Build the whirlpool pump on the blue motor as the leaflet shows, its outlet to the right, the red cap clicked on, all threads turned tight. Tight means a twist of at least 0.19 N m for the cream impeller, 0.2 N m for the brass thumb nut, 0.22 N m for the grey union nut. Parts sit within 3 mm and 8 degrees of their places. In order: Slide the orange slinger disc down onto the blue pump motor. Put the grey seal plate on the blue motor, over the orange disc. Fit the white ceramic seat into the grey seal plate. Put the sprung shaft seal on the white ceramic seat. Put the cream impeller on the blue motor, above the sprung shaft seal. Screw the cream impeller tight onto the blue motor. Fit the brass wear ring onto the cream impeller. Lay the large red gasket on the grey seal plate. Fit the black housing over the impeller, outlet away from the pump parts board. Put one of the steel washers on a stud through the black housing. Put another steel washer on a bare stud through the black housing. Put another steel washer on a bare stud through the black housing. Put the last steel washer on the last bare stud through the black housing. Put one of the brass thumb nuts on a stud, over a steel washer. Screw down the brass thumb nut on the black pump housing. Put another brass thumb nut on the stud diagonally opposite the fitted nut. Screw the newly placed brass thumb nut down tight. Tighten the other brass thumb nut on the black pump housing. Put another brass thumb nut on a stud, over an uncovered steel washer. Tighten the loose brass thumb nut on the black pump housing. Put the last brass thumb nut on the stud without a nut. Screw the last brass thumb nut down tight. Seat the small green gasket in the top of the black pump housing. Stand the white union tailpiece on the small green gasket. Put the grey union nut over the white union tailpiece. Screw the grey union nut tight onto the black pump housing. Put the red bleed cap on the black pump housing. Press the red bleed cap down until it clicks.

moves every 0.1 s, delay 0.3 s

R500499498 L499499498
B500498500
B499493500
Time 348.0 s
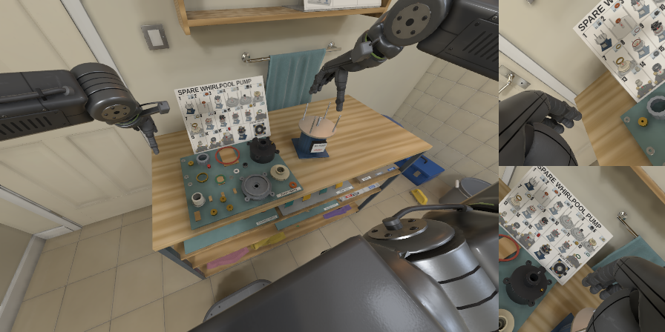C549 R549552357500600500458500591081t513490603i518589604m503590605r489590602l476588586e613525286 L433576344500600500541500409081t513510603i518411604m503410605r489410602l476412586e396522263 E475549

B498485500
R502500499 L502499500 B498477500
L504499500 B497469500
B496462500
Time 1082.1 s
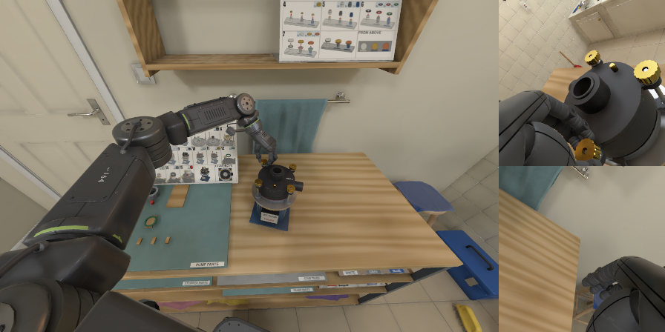C542 R619557290500600500531500595081t513490603i518589604m503590605r489590602l476588586e621534195 L513597368501600500414500551016t513474604i520446605m504446605r491464547l482465543e442551329 E518542

Lt500493498i500503499m500503499
Lt500500499i501500500m499500500
Lt500501500i500498500m500498500
Lt500501500i500498500m500498500
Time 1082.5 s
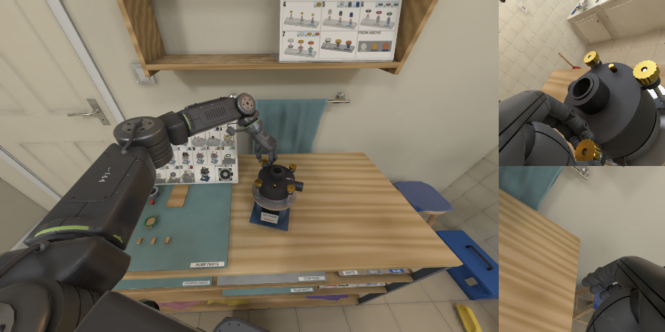C542 R619557290500600500531500595081t513490603i518589604m503590605r489590602l476588586e621534195 L513597368501600500414500551017t513476605i520446605m505446605r491464547l482465543e443551329 E518542

Lt500501500i500497500m500497500
Li500498500
Lm500499500
L498500499500499500500
L498500499500488500500e491495500
L498500500500474500500
L498499500500456500500
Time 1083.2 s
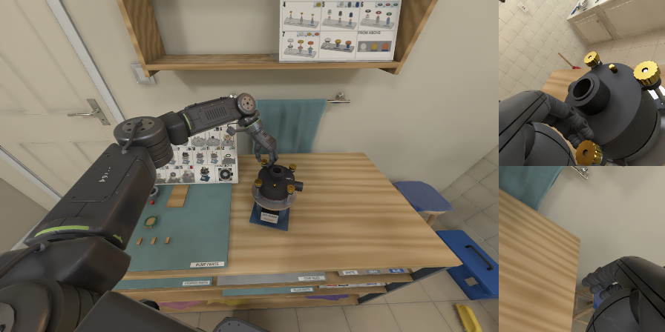C542 R619557290500600500531500595081t513490603i518589604m503590605r489590602l476588586e621534195 L513597368501600500414500551024t513479604i520443605m504442605r491464547l482465543e443551329 E518542

L498499499500443500500t500501500r500500501l500500501e460478490
L499499498500434500500i500499500r500500503l500501503
L499499498501431499500
L500498498501431498500l501501502
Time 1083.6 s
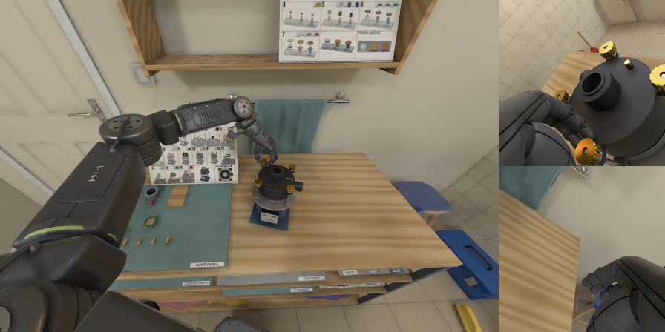C542 R619558290500600500531500595081t513490603i518589604m503590605r489590602l476588586e621534195 L513597368499600500403499525024t513479604i520443605m504442605r491464547l482465543e437549329 E518542

L500498498501433497500r500501501e505456491
L500498498501433497500
L500498499502432498500r500500501l500500501
L500498500502444499500m501500500r500500502
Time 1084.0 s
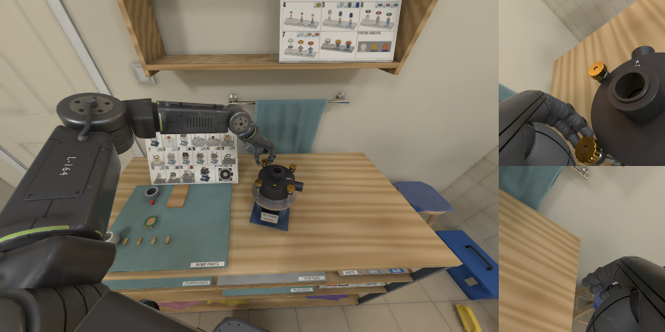C542 R619558290500600500531500595081t513490603i518589604m503590605r489590602l476588586e621534195 L513597368497600500411498455025t513480604i520442605m504442605r491465550l482466545e429538325 E518542

L500497501503464499500l500500501
Ll500500501
Lr500500502l500500501
Ll500500501
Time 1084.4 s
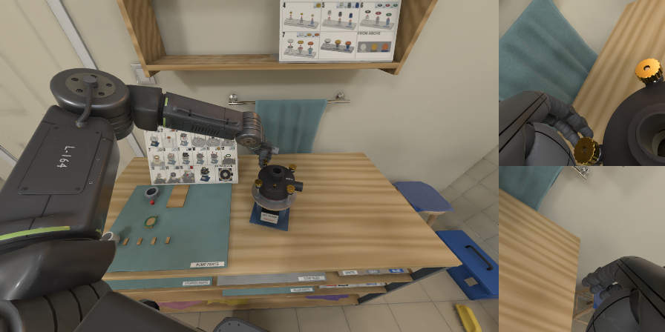C542 R619558290500600500531500595081t513490603i518589604m503590605r489590602l476588586e621534195 L513597368500600499457499410025t513480604i520442605m505442605r491465552l482466546e434528324 E518542

Ll500500501
Lt500499500m500501500r500501502l501501503
Lt500495500i500504500m500505500
hold
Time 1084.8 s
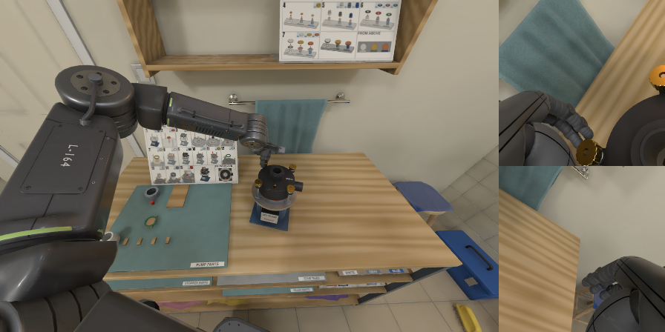C542 R619558290500600500531500595081t513490603i518589604m503590605r489590602l476588586e621534195 L513597368500600500466500406025t513480604i520442605m505442605r491465554l481466548e437527324 E518542

Lt500495500i500504500
Lt501491498i499503499m500504498
Lt502477491i498510497m499511495r500500498l500500498
Lt504467484i497515494m499516492
L499500499500508500500t503469486i498514495r500500497l501500498
L499499500500520500500t503471487i498514495l501500498
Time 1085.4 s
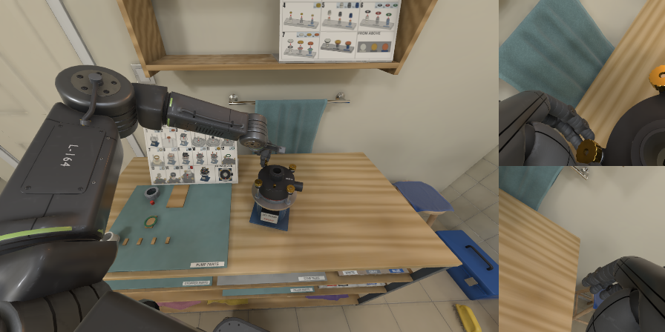C542 R619558290500600500531500595081t513490603i518589604m503590605r489590602l476588586e621534195 L513597368500600500466500406019t513477605i520445605m506445606r491466555l482467550e437527324 E518542

L499500500499536500500t503471487i498515495r500500498
L499500499499551500500t503473488i498513496m500514494r500500498l500500498
L499500499500561500500t502476490i498511496m500512495r500500498l500500498
L499499499500566499500t502479492i498510497m500511496r500500498
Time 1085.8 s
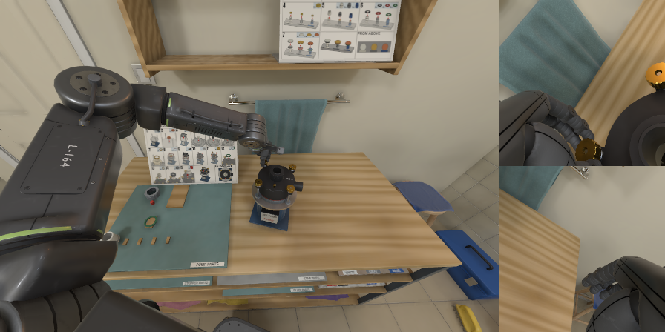C542 R619558290500600500531500595081t513490603i518589604m503590605r489590602l476588586e621534196 L513597368499600500460500408016t513475604i520446605m505446605r492466553l483467548e435528324 E518542

L499499499501568498500t501482493i498509497m499510496r500500498l500499498
L499499499500570498500t501483494r500499498
L499500499499572498500t501484494i498508497r500499498l500499498e528541513
L499500499499573498500t501483494i498509497
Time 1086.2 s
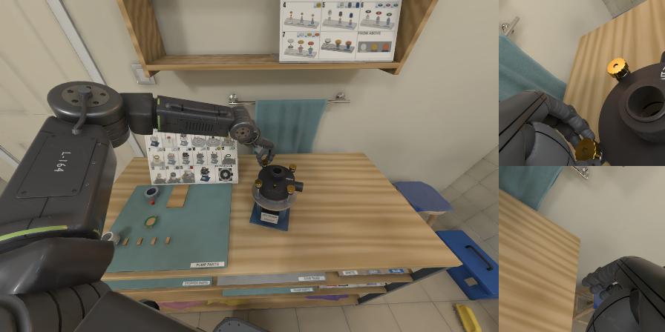C542 R619558290500600500531500595081t513490603i518589604m503590605r489590602l476588586e621534195 L513597368498600499417498445016t513474604i521446605m505446605r492467550l482467546e429535324 E518542

L499499498498562497500t500481493i498510497m501511496r500499499l500499499
L499499498499542497500t500477491i498513496m501513495
Lt500474489i498514495m500514494r500499499
hold
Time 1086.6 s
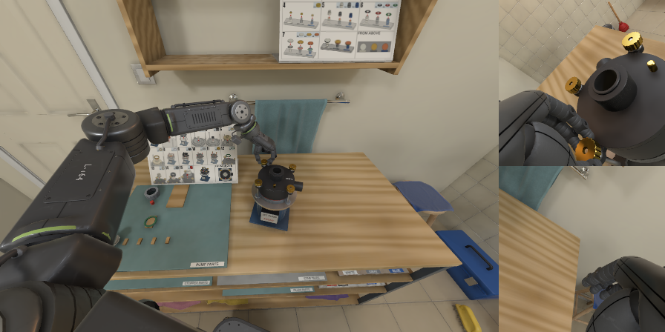C542 R619558290500600500531500595081t513490603i518589604m503590605r489590602l476588586e621534195 L513597368498600501401497515016t514474604i520445605m504446605r492466548l482466544e434547328 E518542

Lt501475490i498513496m499513494r500499499
L499499498t501476490i498512496
Lt501477491
Lt500488496i499506498m501506497
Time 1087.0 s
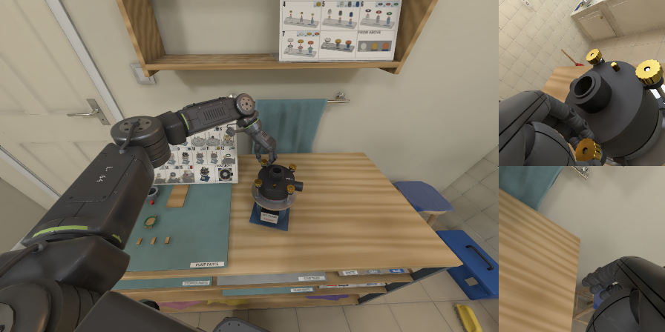C542 R619557290500600500531500595081t513490603i518589604m503590605r489590602l476588586e621534195 L513597368501600500413500549016t513474604i520446605m504446605r492465547l482465543e442551329 E518542

Lt500499500i501500500m500500501
Lt500501500i500499500m500499500
Lt500501500i500498500m500498500
Lt500501500i500497500m500498500
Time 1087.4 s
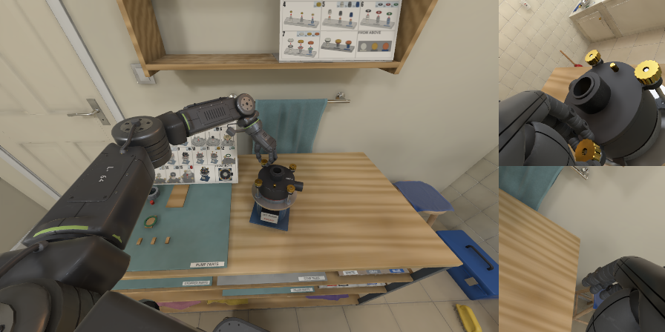C542 R619557290500600500531500595081t513490603i518589604m503590605r489590602l476588586e621534195 L513597368501600500413500550017t512475604i520446605m504446605r492464547l482465543e442551329 E518542

Lm500498500
Li500499500
Li500501500
L499500499500493500500
L499500499500480500500e482495497
L499500500500463500500
L498499499500447500500e462478491
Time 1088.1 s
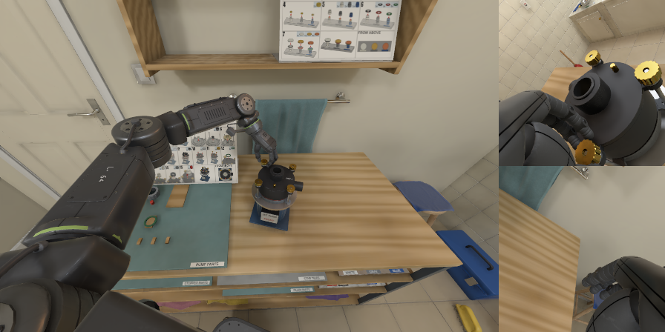C542 R619557290500600500531500595081t513490603i518589604m503590605r489590602l476588586e621534195 L513597368500600501413500550023t512478604i520443605m504443605r492464547l482465543e442551329 E518542

L498499499500437500500
L499498498500432499500
L499499498501432498500
L500499498501433497500e499458490
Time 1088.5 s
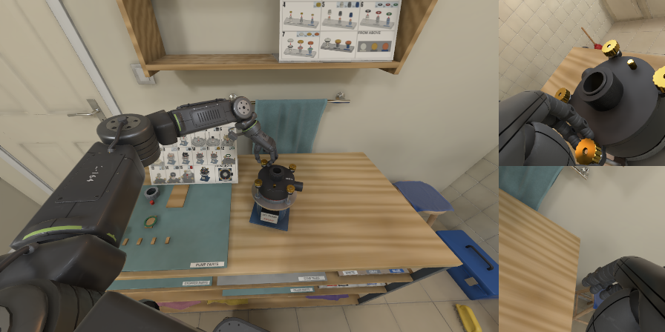C542 R619558290500600500531500595081t513490603i518589604m503590605r489590602l476588586e621534195 L513597368499600501402499522022t512478604i520444605m504443605r492464547l482465543e435548328 E518542

L500498498501434497500i499502500
L500498498501432497500
L500497500502436498500
L500497501502453499500i499501499
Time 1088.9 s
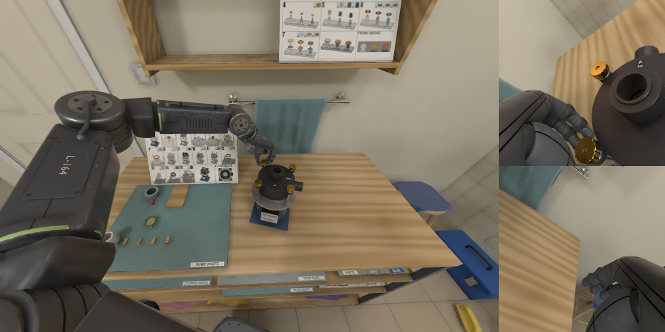C542 R619558290500600500531500595081t513490603i518589604m503590605r489590602l476588586e621534196 L513597368497600500412498452023t512478604i521443605m504443605r492464547l482465543e429535325 E518542

hold
hold
L498499499501496500500i500501500
Lt500500499i501500500
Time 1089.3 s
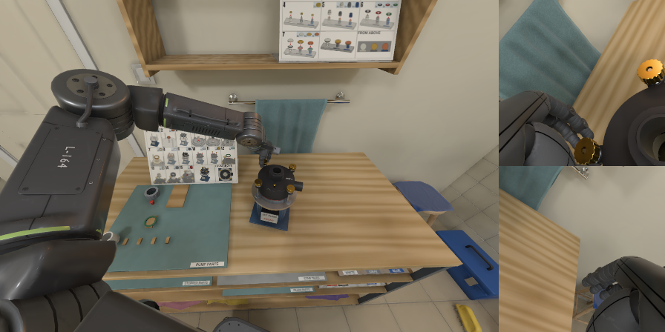C542 R619558290500600500531500595081t513490603i518589604m503590605r489590602l476588586e621534195 L513597368499600499460499408022t512478604i520444605m504443605r492464547l482465543e435528324 E518542

hold
hold
Lt500497501i500502501m502504500r500502509l501502507
Lm502505500
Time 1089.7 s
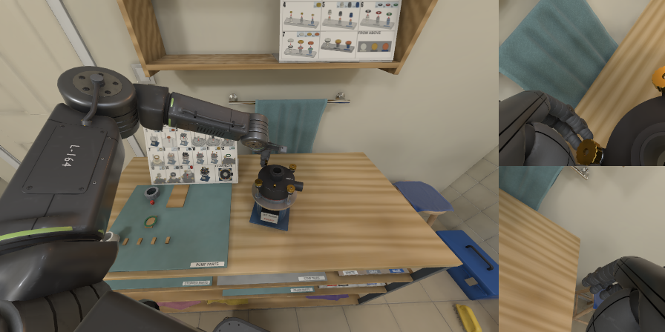C542 R619557290500600500531500595081t513490603i518589604m503590605r489590602l476588586e621534195 L513597368500600500469500405022t512478604i520444605m504443605r492464547l482465543e437528324 E518542

Li500503501
Lt501491498i499504499m500504498r500500502
Lt503478491i498510496m499510495r500500498l500500498
Lt504473488i498513495m499512494
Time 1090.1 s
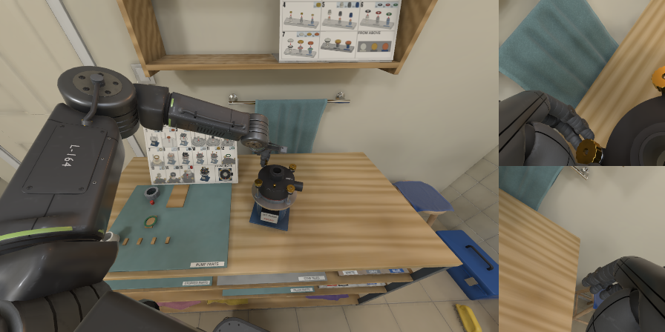C542 R619558290500600500531500595081t513490603i518589604m503590605r489590602l476588586e621534195 L513597368499600501470500405020t512477605i520444606m505445606r492466554l482467549e437528324 E518542

L499500499500504500500t503478491i499510496m499509495
L499499500500514500500t503475490i498514496m500513495r500500498l501500498
L499499500499528500500t504473489i498515495r500500498
L499500499499545500500r500500498l501500498e478510498
L499500499499558500500t503475490i498514495m499512495r500500498l500500498
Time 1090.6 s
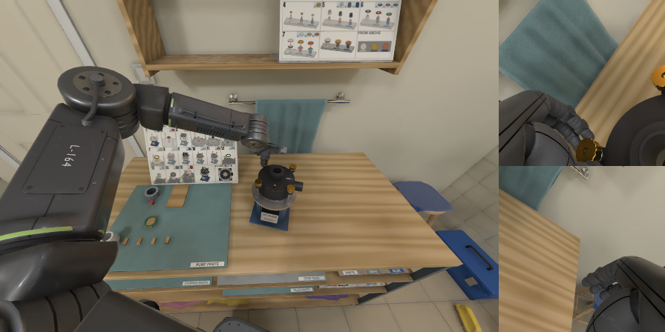C542 R619557290500600500531500595081t513490603i518589604m503590605r489590602l476588586e621534195 L513597368499600500469500405016t512475604i520445605m505447605r492466553l482467548e437528324 E518542

L499500499500565499500t503478492i498511497m499510496r500500498
L499500499501568498500t503483494i498509497m499509496r500500498l500500498
L499500499501570498500t503484495m500508497r500500498
L499500499500572498500t502486496i499509498m500507498l500499499
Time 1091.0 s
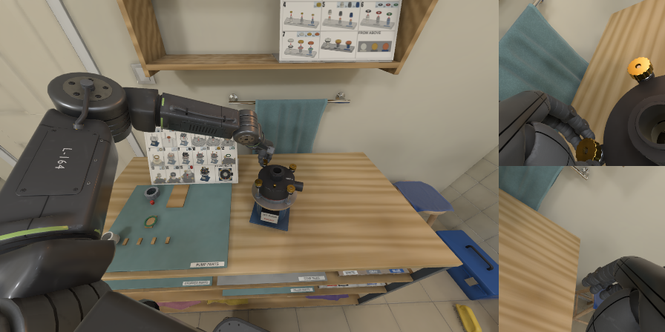C542 R619557290500600500531500595081t513490603i518589604m503590605r489590602l476588586e621534195 L513597368498600499436498423016t512474604i520446605m505447605r492466551l483467546e432530324 E518542

L499500499499573498500m500506498r499499498l500499499e534538513
L499500498498569497500t501484495i499510497m500507497
L499500497498551497500t500485495m500507497l500499499
Lt500487496i498509497m500506498r500499499
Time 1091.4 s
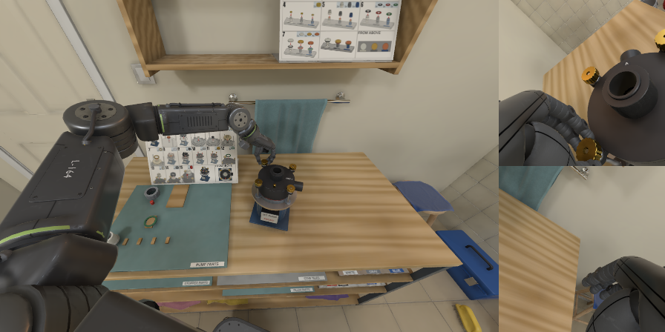C542 R619557290500600500531500595081t513490603i518589604m503590605r489590602l476588586e621534195 L513597368497600501401498485017t513475604i520445605m505447605r492466549l483467544e429543326 E518542

hold
Lt501485496r500499499l500499500
Lt502483494i499509497m500507497r500499500
hold
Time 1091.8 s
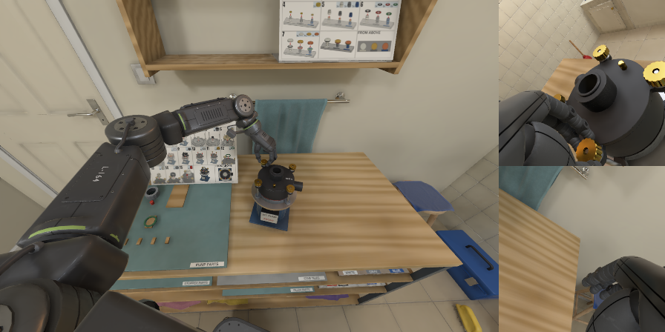C542 R619558290500600500531500595081t513490603i518589604m503590605r489590602l476588586e621534195 L513597368500600500410500543017t512476604i520446605m505447605r491465547l482466543e440550329 E518542

Lt502488496i500506498m500505498
Lt500497500i500502500m500501500
Lt500501500i499499500m500499500
Lt500501500i499498500m500498500
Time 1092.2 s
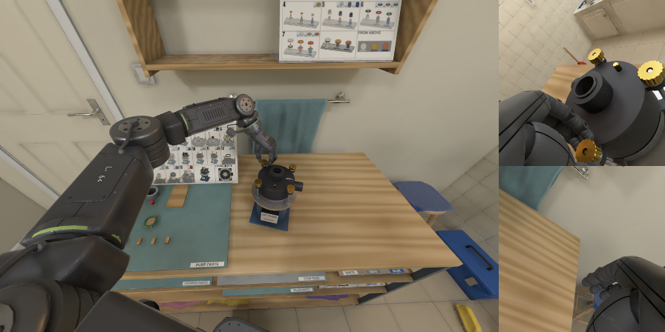C542 R619558290500600500531500595081t513490603i518589604m503590605r489590602l476588586e621534195 L513597368501600500412501547017t512475604i520446605m505447605r492464547l482465543e441551329 E518542

Lt500502500i499498500m500498500r500501500
Lt500502500i500497500m500497500
L499499499t500502500
Li500499500m500498500
L499499499500497500500t501501500r500500502l500502502
L499499500500485500500i500501500r500500503l500501502
L499500500501470500500t501500500m501499500r500501503l500502504
L498500500501453500500i501500500r500501505e464484492
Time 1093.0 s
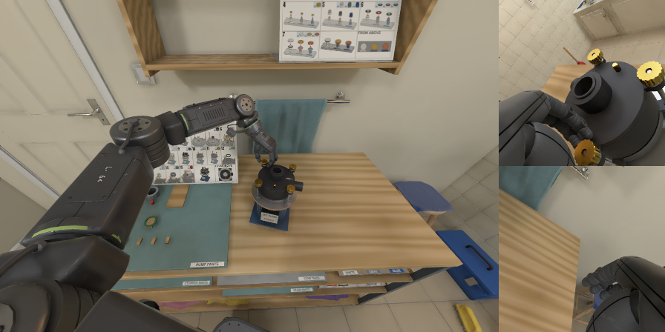C542 R619557290500600500531500595081t513490603i518589604m503590605r489590602l476588586e621534195 L513597368500600500411500547025t511479604i519442605m504443605r492465547l482465543e441551329 E518542

L498499499501440500500
L498499498500434499500l500500501
L499498498500432498500r500500502l501500501e486453488
L500498498501433498500
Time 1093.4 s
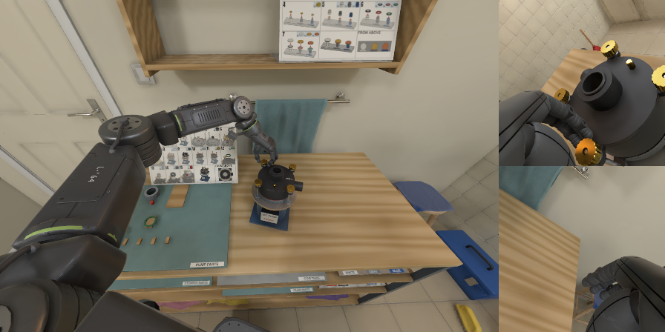C542 R619558290500600500531500595081t513490603i518589604m503590605r489590602l476588586e621534195 L513597368499600501403499524025t512480604i519442605m505442606r492466551l482467546e435549328 E518542

L500498498501433498500l500500501e511460493
Re499497500 L500498498501432498500r500500501l500500501
L500498499502430498500l500500502
L500497501503443498500
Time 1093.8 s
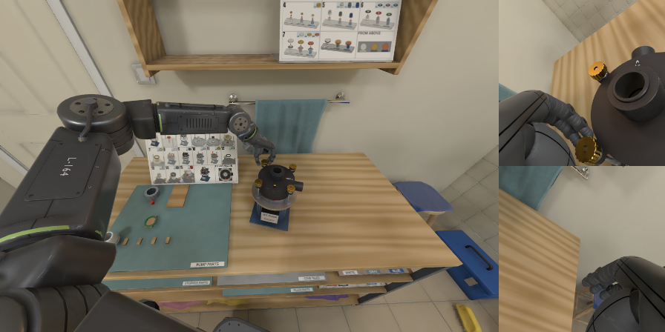C542 R619558290500600500531500595081t513490603i518589604m503590605r489590602l476588586e621534195 L513597368498600500411498455026t512480604i520442605m505441606r492466555l482467548e429536325 E518542

L500497501503462499500m500501500
L499498501
hold
hold
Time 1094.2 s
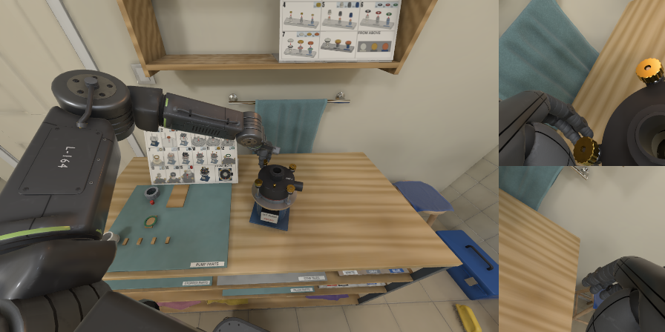C542 R619557290500600500531500595081t513490603i518589604m503590605r489590602l476588586e621533195 L513597368500600498461498408026t512480604i520442605m506441606r492466555l482467550e435529324 E518542

hold
Lt500499500i500501500m500502500
Lt500495500i500505500m500505500
hold
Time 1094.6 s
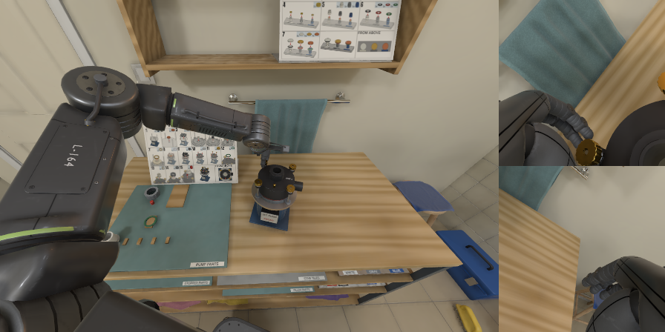C542 R619557290500600500531500595081t513490603i518589604m503590605r489590602l476588586e621533195 L513597368500600500476500403025t512480604i520442605m505442606r492466555l482467550e438528324 E518542

L499499499t501499500i500501500m500501500
Lt502488497i499504499m500505498r500500499l500500499
Lt503477491i498509496m499510494r500500497l500500498
Lt504470487i498514495m499514493l501500498
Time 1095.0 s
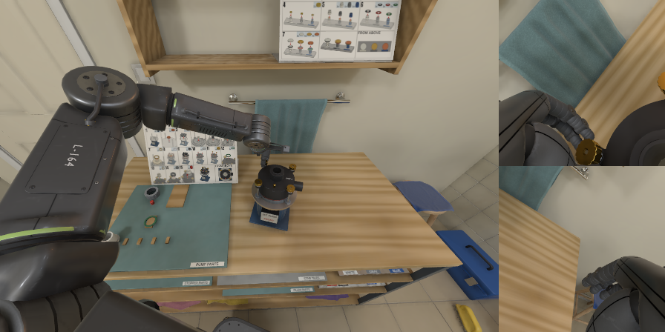C542 R619557290500600500531500595081t513490603i518589604m503590605r489590602l476588586e621533195 L513597368500600500476500403020t512478605i520445605m505445606r492466555l482467550e438528325 E518542

L499499500500509500500t504471487l501500498
L499499500500520500500t505467484i498516494m499515493r500500498l501500498
L499499500500533500500t505468484i497515494r500500498
L499499500500542500500t504471486m500513494r500500498l500500498e478508498
L499499500500547500500t504474488i498513495m501511495r500500498l500500498
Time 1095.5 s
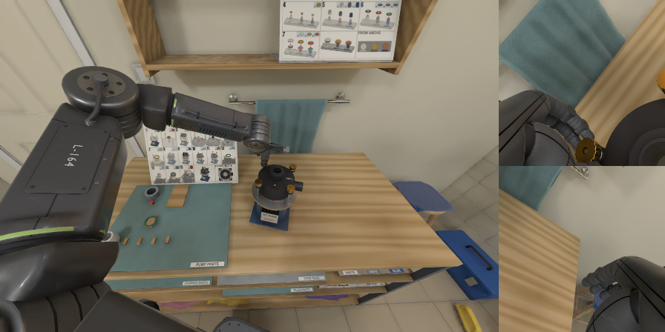C542 R619557290500600500531500595081t513490603i518589604m503590605r489590602l476588586e621533195 L513597368500600500475500403016t512475604i520446605m505447604r492466553l483467548e438528325 E518542

L499499500500549499500t502476490i499513496m501509496r500500498
L500499499500550499500t501478491i499512496r500500498l500500498
L500499499501550498500t501479492m501509496r500499498
L500499499501551499500t501480492i499511496m501509496l500499499
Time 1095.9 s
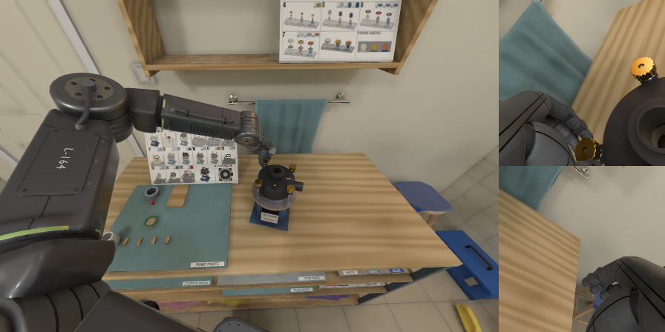C542 R619558290500600500531500595081t513490603i518589604m503590605r489590602l476588586e621534195 L513597368499600500441499420016t513474604i519445605m504448604r492467551l482467546e432530324 E518542

L499499499501551499500
L500499499500551499500t501479492r499499499
L500499498500551499500t501478491i498512496l500499499e523526509
L500499498500551499500t501477490m499510495
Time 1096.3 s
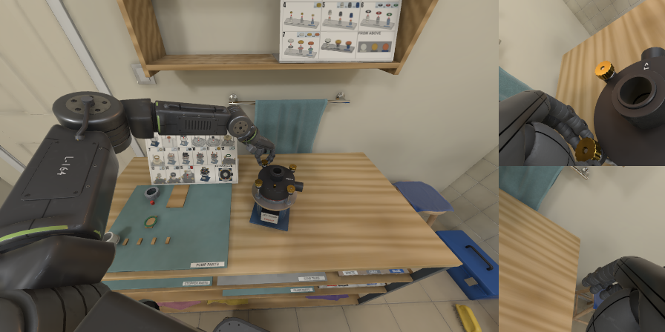C542 R619558290500600500531500595081t513490603i518589604m503590605r489590602l476588586e621534195 L513597368499600500408499460016t513475604i519445605m505447604r492466548l482467544e428539325 E518542

L499499498500551499500t501476490r500499499
L499498498500541499500t501475489i499513495m500511495
L499498498500526499500t501473488i499515495m500511495
Lm500512495r500499500
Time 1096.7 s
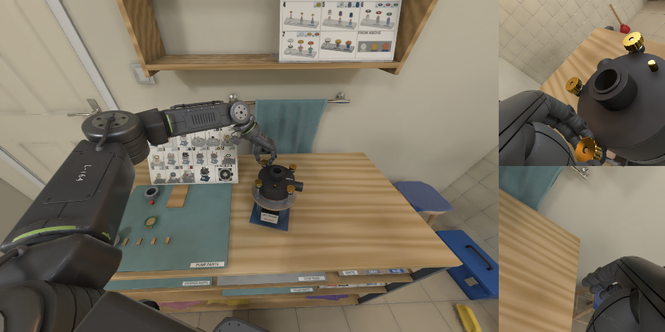C542 R619557290500600500531500595081t513490603i518589604m503590605r489590602l476588586e621534195 L513597368499600500401499512016t513475604i519445605m505447604r491465547l482465543e433547327 E518542

Li498514495m499511495
Lt501475489i498513495
Lt501476490i498512496m500510496
Lt501478491i498511496m500509496
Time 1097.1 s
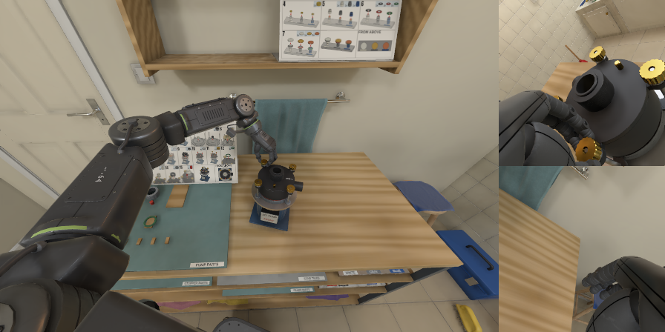C542 R619557290500600500531500595081t513490603i518589604m503590605r489590602l476588586e620533194 L513597368500600500411500546016t513475604i520446605m505447604r492464547l482465543e441551329 E518542

Lt500490497i499505499m501504499
L499499498500500500500t500501500i500499500m499500500
Lm500499500
L499499498t500501500i500498500m500498500
Lt500501500i500498500m500497500
hold
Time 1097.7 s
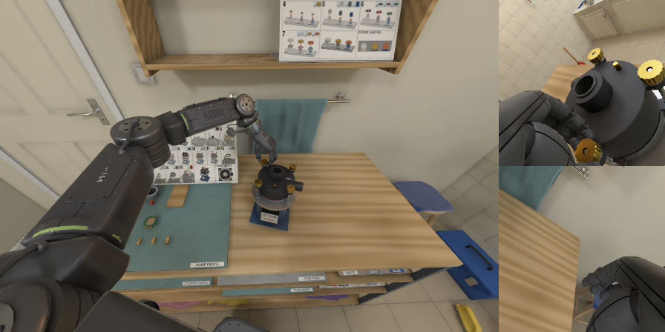C542 R619557290500600500531500595081t513490603i518589604m503590605r489590602l476588586e621533195 L513597368501600500412501547019t512477604i520445605m504447605r492464547l482465543e441551329 E518542

L499499500501490500500i501500500
L499499500501477501500t500499499i500501500e480493496
L498499500501460501500t500499499
L498499499500447500500e463477490
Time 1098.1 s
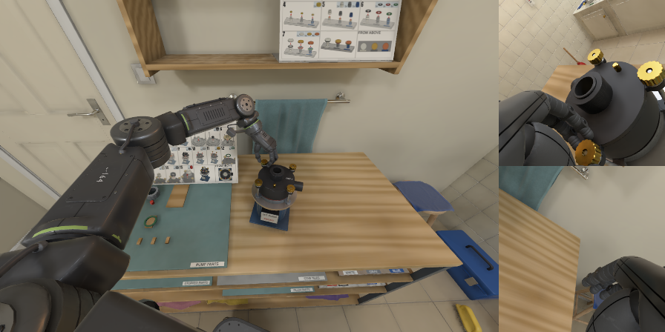C542 R619557290500600500531500595081t513490603i518589604m503590605r489590602l476588586e621533195 L513597368501600500412501547023t512479604i520443605m504444605r492464547l482465543e441551329 E518542

L498499498500439499500
L499499498500435498500
L499499498501434498500
L500499499501435498500
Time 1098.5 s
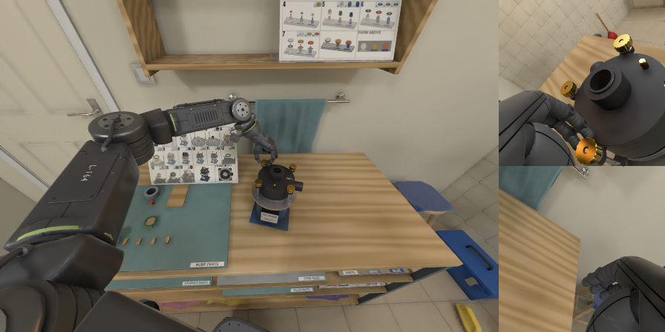C542 R619557290500600500531500595081t513490603i518589604m503590605r489590602l476588586e621533195 L513597368498600501400498508022t512478603i520443605m504444605r492464547l482465543e434548328 E518542

L500498499501448497500i500501500e512461493
L500497499501467497500
hold
hold
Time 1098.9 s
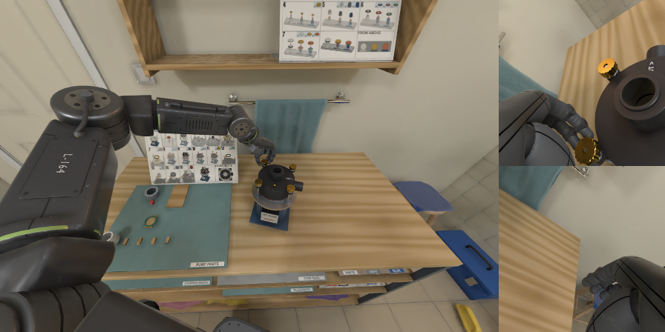C542 R619557290500600500531500595081t513490603i518589604m503590605r489590602l476588586e621533195 L513597368498600500418498442022t512478603i520443605m504444605r492464547l482465543e429535324 E518542

Lt500500501
hold
hold
hold
